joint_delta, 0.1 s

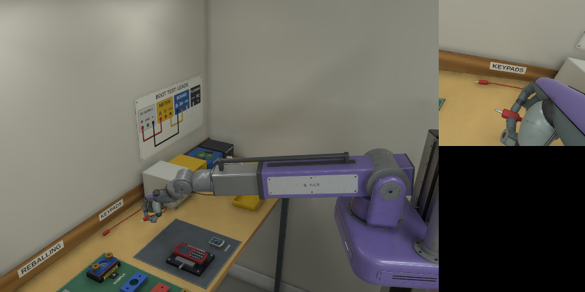R joints 6 82 125 -14 -40 56, 790 -76 72, 29 27 -92, 69 -73 0, 0, tips 18 36 104, 19 58 103, 7 33 70, -8 29 64, -17 31 57. Torso joints 689. Base. Camera 442 953 845, 8 -91 -41, -100 -9 0

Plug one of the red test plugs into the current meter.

R501505466393444649501t501511494i502489493m500500500r500500499l501500501
